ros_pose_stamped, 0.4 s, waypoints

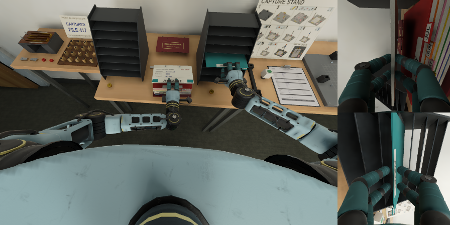R 582 -271 139, 96 2 -27, 27 0 96, 13, tips 19 -15 131, 19 14 131, -19 14 131, -19 -14 131. L 499 7 108, 100 5 -9, -9 0 -100, 0, tips 19 7 130, 19 -9 131, -19 -8 131, -19 8 130. Base. Head 4 67. Camera 111 2 615, 39 3 -92, 6 -100 0
right_pose: {position: {x: 0.5823, y: -0.2713, z: 0.1387}, orientation: {x: 0.558, y: 0.569, z: 0.433, w: 0.422}}
right_gripper: {position: 0.0126}
right_thumb: {thumb_x: 0.0186, thumb_y: -0.0146, thumb_z: 0.1309}
right_index: {index_x: 0.0186, index_y: 0.0142, index_z: 0.1309}
right_middle: {middle_x: -0.0186, middle_y: 0.0142, middle_z: 0.1310}
right_ring: {ring_x: -0.0186, ring_y: -0.0144, ring_z: 0.1310}
left_pose: {position: {x: 0.4995, y: 0.0072, z: 0.1080}, orientation: {x: -0.531, y: 0.511, z: -0.466, w: 0.490}}
left_gripper: {position: 0.0000}
left_thumb: {thumb_x: 0.0187, thumb_y: 0.0074, thumb_z: 0.1299}
left_index: {index_x: 0.0186, index_y: -0.0086, index_z: 0.1307}
left_middle: {middle_x: -0.0186, middle_y: -0.0085, middle_z: 0.1308}
left_ring: {ring_x: -0.0186, ring_y: 0.0075, ring_z: 0.1301}
base: {forward: 0.0000, left: 0.0000, turn_left: 0.000}
head: {pan: 0.063, tilt: 1.166}

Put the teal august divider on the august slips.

right_pose: {position: {x: 0.5930, y: -0.2714, z: 0.1388}, orientation: {x: 0.558, y: 0.569, z: 0.433, w: 0.421}}
right_gripper: {position: 0.0128}
right_thumb: {thumb_x: 0.0186, thumb_y: -0.0147, thumb_z: 0.1308}
right_index: {index_x: 0.0186, index_y: 0.0141, index_z: 0.1309}
right_middle: {middle_x: -0.0186, middle_y: 0.0139, middle_z: 0.1309}
right_ring: {ring_x: -0.0186, ring_y: -0.0139, ring_z: 0.1309}
left_pose: {position: {x: 0.4993, y: 0.0074, z: 0.1085}, orientation: {x: -0.531, y: 0.510, z: -0.467, w: 0.491}}
left_thumb: {thumb_x: 0.0187, thumb_y: -0.0056, thumb_z: 0.1241}
left_index: {index_x: 0.0186, index_y: 0.0198, index_z: 0.1111}
left_middle: {middle_x: -0.0186, middle_y: 0.0199, middle_z: 0.1120}
left_ring: {ring_x: -0.0186, ring_y: -0.0133, ring_z: 0.1194}
base: {forward: 0.0000, left: -0.0001, turn_left: 0.000}
